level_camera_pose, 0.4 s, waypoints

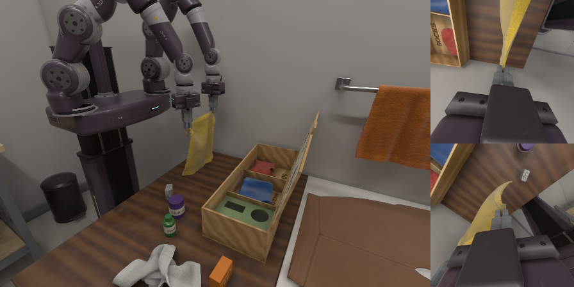R -108 257 747, 1 100 0, -88 0 -47, 4. L -10 241 917, 1 100 -1, -87 1 50, 3. Base. Camera 532, 0 41 91, 100 1 0
R473564437501600500412500453004 L498560479501600499413501550003 B500500500

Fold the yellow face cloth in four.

R473564437501600500412500453001 L498560479500600499413501550000
